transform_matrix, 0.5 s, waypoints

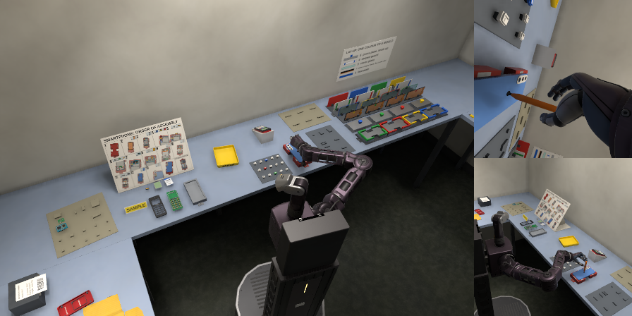R 570 -257 939, 65 -61 -46, 72 69 10, 33, tips 13 16 105, 20 61 106, 5 63 105, -8 34 55, -18 32 50. Base. Camera -716 481 2276, 67 -20 -72, -27 -96 1
matrix: -0.255 0.718 0.648 0.570 0.394 0.689 -0.608 -0.257 -0.883 0.101 -0.459 0.939; gripper: 0.033; thumb: 0.013 0.016 0.105; index: 0.020 0.061 0.106; middle: 0.005 0.063 0.105; ring: -0.008 0.034 0.055; little: -0.018 0.032 0.050
base: 0.000 0.000 0.000

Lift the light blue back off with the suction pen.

matrix: -0.366 0.831 0.418 0.574 0.783 0.518 -0.345 -0.261 -0.503 0.201 -0.840 0.942; gripper: 0.029; thumb: 0.013 0.019 0.105; index: 0.020 0.060 0.105; middle: 0.005 0.060 0.105; little: -0.018 0.033 0.050
